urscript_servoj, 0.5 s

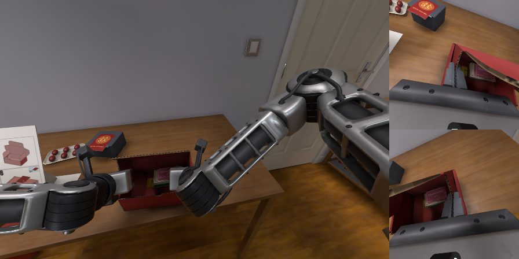R joints 99 21 -121 129 -146 90 130, 431 -83 122, 77 -9 -64, -16 -99 -5, 2. L joints 91 43 -114 131 -159 75 105, 460 121 128, 78 -8 -63, -5 -100 6, 2. Torso joints 382. Base. Head -14 34. Camera 126 -22 493, 80 -20 -56, -25 -97 0
servoj([1.7231, 0.3687, -2.1108, 2.2459, -2.5471, 1.5702, 2.2631]) # right
rq_move(251) # right
servoj([1.5929, 0.7458, -1.9912, 2.2856, -2.7677, 1.3027, 1.8413]) # left
rq_move(250) # left
set_torso([0.382])
set_base([0.000, 0.000, 0.0000])
set_head([-0.2481, 0.5992])

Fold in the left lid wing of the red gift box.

servoj([1.7240, 0.3732, -2.1082, 2.2466, -2.5449, 1.5596, 2.2563]) # right
rq_move(218) # right
servoj([1.5928, 0.7516, -1.9931, 2.2838, -2.7658, 1.2878, 1.8358]) # left
rq_move(254) # left
set_base([0.000, 0.000, 0.0001])
set_head([-0.2471, 0.5994])
